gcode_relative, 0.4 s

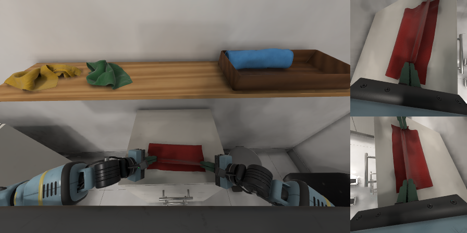R 372 -127 782, 45 62 -64, 82 -1 57, 2. L 398 101 780, 49 -54 -69, -82 0 -58, 2. Base. Head 0 49. Camera 186 0 1323, 66 0 -75, 0 -100 0

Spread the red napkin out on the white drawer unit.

T1 G91 G1 X-3.0 Y-1.1 Z1.7 A0.0 B-0.4 C0.0 S19.7
T2 G91 G1 X-3.9 Y1.0 Z2.3 A-0.1 B-0.4 C0.4 S19.8
